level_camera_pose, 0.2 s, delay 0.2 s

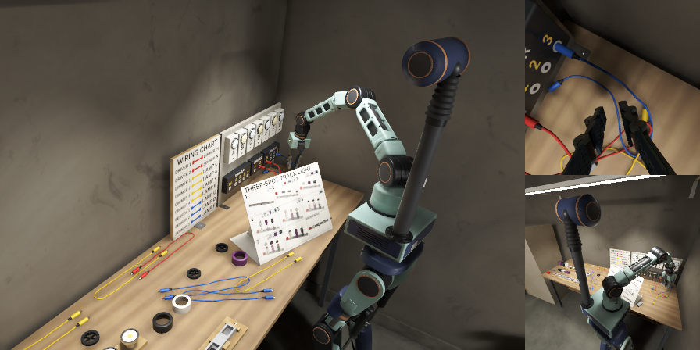R 254 945 1881, -6 98 20, 97 0 25, 25. Base. Camera 1036, 5 48 88, 99 -10 0
R564736720494598520597500525025 B500500500

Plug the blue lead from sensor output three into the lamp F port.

R563749722494598520597501525025
